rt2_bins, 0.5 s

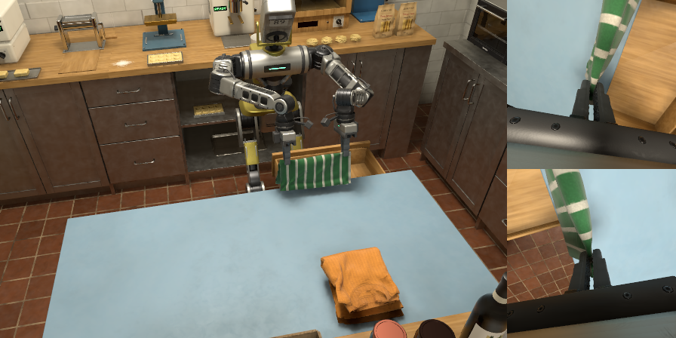R 607 -75 974, 28 0 -96, 96 1 28, 7. L 602 148 973, 28 1 -96, -96 -2 -28, 8. Base. Camera 1832 -397 1932, -78 12 -62, 18 98 -2

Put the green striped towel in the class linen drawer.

0 103 163 128 128 131 128 244 104 163 128 128 131 127 244 128 128 128
